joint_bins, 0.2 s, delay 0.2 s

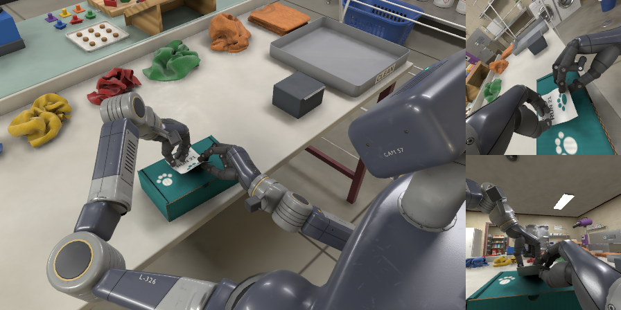R joints 11 1 -51 118 -62 -42 88, 497 -14 893, 81 41 -41, 57 -44 69, 0, tips 15 47 122, 24 60 125, 6 60 124, -10 43 56, -22 42 51. L joints 20 87 -72 64 100 -75 -36, 571 17 880, 0 2 -100, -22 97 2, 9, tips 15 -34 125, 23 -58 125, 6 -59 125, -10 -40 66, -22 -39 60. Torso joints 410. Base. Camera -29 382 1555, 53 -49 -69, -68 -74 0

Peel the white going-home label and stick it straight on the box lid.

128 128 128 128 128 128 128 58 128 116 130 128 127 129 128 129 129 128 127 131 128 127 130 128 128 128 128 128 128 128 33 128 128 128 128 127 128 128 128 128 128 128 128 128 128 128 128 128 128 128
